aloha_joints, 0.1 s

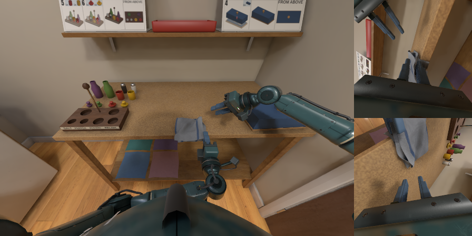R joints 62 57 -61 99 93 -51 -137, 555 -184 130, 43 62 -65, 0 72 69, 27. L joints 26 -7 -77 85 -64 -78 -5, 460 -128 57, 100 -3 0, -1 -4 -100, 17. Torso joints 295. Base. Head 0 41. Camera 113 0 471, 75 0 -66, 0 -100 0
[0.455, -0.125, -1.345, 1.483, -1.119, -1.354, -0.095, 0.16, 1.080, 0.993, -1.058, 1.730, 1.630, -0.886, -2.394, 0.25, 0.295, 0.000, 0.000, 0.000, -0.001, 0.720]

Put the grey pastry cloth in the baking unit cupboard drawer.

[0.453, -0.125, -1.349, 1.486, -1.120, -1.355, -0.100, 0.16, 1.080, 0.993, -1.058, 1.730, 1.630, -0.886, -2.393, 0.25, 0.295, 0.000, 0.000, 0.000, 0.001, 0.720]
